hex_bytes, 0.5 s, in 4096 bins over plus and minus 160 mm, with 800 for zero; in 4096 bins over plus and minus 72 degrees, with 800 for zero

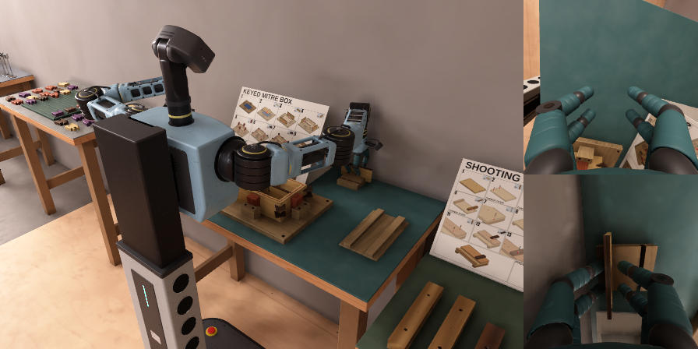R 317 734 1333, 3 100 3, -62 4 -79, 16, tips 19 -16 131, 19 17 131, -19 17 131, -19 -17 131. L -313 644 1455, 0 100 0, 42 0 91, 44, tips 19 30 131, 19 -30 131, -19 -30 131, -19 30 131. Base. Camera 781, -2 49 87, 100 4 0

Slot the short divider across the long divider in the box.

8037EC80F800800800F4D8008B27F88007AE80180079980180085E7FF7FA8128068008008009A5800800800800800800800800800800800800800800800
